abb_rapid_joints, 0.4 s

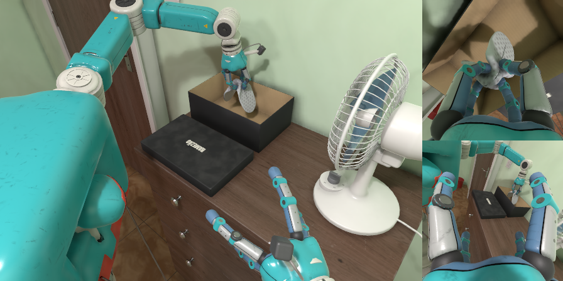R joints 46 32 -13 98 127 -80 66, 399 -86 297, -35 93 -7, 87 30 -40, 126, tips 0 -73 123, 72 0 123, 0 72 123, -72 0 123. L joints 77 97 -78 99 -84 77 -25, 439 530 152, 15 9 -98, 72 -70 5, 41, tips 0 22 124, 12 0 123, 0 -32 123, -12 0 123. Torso joints 528. Camera 345 -348 673, -1 76 -65, 100 -4 -6
T_ROB_R: MoveAbsJ [46.3,31.8,-12.5,98.2,127.2,-80.4,65.9], vmax, fine, tool0;
T_ROB_R: g_MoveTo 126.1;
T_ROB_R: Set_thumb [0.0,-72.5,123.2];
T_ROB_R: Set_index [72.4,0.0,123.3];
T_ROB_R: Set_middle [0.0,72.4,123.3];
T_ROB_R: Set_ring [-72.4,0.0,123.3];
T_ROB_L: MoveAbsJ [76.7,97.2,-77.7,98.8,-84.1,77.1,-25.0], vmax, fine, tool0;
T_ROB_L: g_MoveTo 40.8;
T_ROB_L: Set_thumb [0.0,22.3,123.7];
T_ROB_L: Set_index [11.9,0.0,123.5];
T_ROB_L: Set_middle [0.0,-31.9,123.2];
T_ROB_L: Set_ring [-12.3,0.0,123.3];
Set_torso [527.7];

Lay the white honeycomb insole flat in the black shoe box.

T_ROB_L: MoveAbsJ [73.7,90.8,-83.0,90.5,-79.3,75.3,-30.0], vmax, fine, tool0;
T_ROB_L: g_MoveTo 25.2;
T_ROB_L: Set_thumb [0.0,19.5,122.3];
T_ROB_L: Set_index [9.3,0.0,122.4];
T_ROB_L: Set_middle [0.0,-29.6,122.5];
T_ROB_L: Set_ring [-9.4,0.0,122.1];
